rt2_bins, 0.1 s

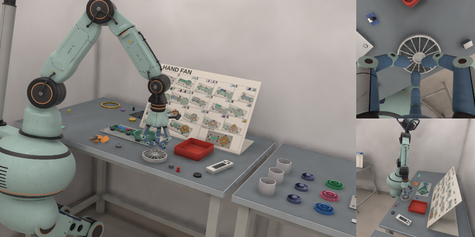R 176 -380 53, 2 -2 -100, -91 -40 -2, 24, tips 0 -21 133, 17 10 132, -17 10 132. Base. Camera -1092 -1137 646, 84 44 -30, 49 -87 9

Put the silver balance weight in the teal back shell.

0 125 122 127 129 128 112 212 128 128 128 128 128 128 128 128 128 128 128 128
